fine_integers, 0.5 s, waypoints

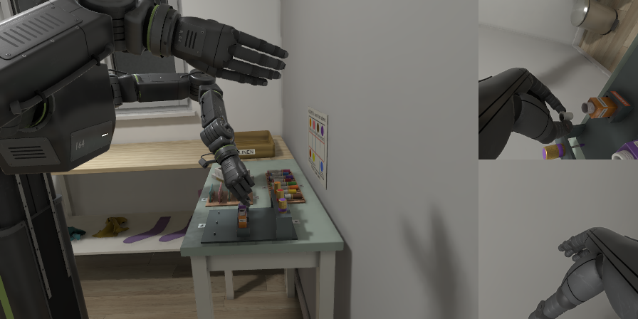R 522 -240 435, 72 66 -20, 61 -74 -29, 81, tips 13 -10 103, 18 89 104, 3 90 105, -11 90 102, -24 88 86. L 489 2 94, 51 -1 -86, 3 100 0, 4, tips 13 -27 104, 13 -49 105, 5 -37 61, -8 -34 54, -18 -33 48. Base. Camera 508 -695 398, -4 96 -27, 100 3 -6
52174,-23975,43499,-19904,-4537,-14463,8060,1252,-1036,10329,1775,8899,10427,330,8962,10528,-1055,8990,10218,-2364,8785,8575,48915,233,9379,342,26098,-37,360,1259,-2681,10406,1334,-4910,10536,527,-3691,6055,-850,-3367,5375,-1807,-3340,4836,0,0,0

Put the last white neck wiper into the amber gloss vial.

52204,-24056,43460,-19909,-4532,-14475,8060,1252,-1034,10330,1776,8898,10428,330,8961,10529,-1056,8989,10218,-2364,8784,8576,47272,301,9078,-594,26010,117,58,1264,-2876,10354,1353,-4769,10495,523,-3682,6035,-853,-3370,5366,-1784,-3344,4826,-6,15,2
